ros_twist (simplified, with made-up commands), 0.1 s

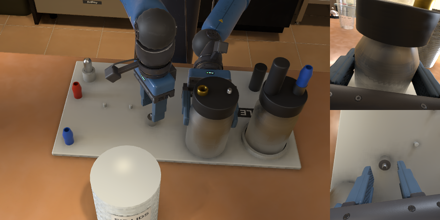R 622 -27 65, 0 0 -100, -82 -57 0, 43. L 663 101 96, 99 6 -9, 6 -100 0, 91. Camera 1193 20 736, -65 -2 -76, -9 99 5

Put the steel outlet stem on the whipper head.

right_twist: {linear: {x: 0.000, y: 0.000, z: 0.000}, angular: {x: 0.00, y: 0.00, z: 0.00}}
right_gripper: {position: 0.043}
left_twist: {linear: {x: 0.000, y: 0.000, z: 0.000}, angular: {x: 0.00, y: 0.00, z: 0.00}}
left_gripper: {position: 0.081}
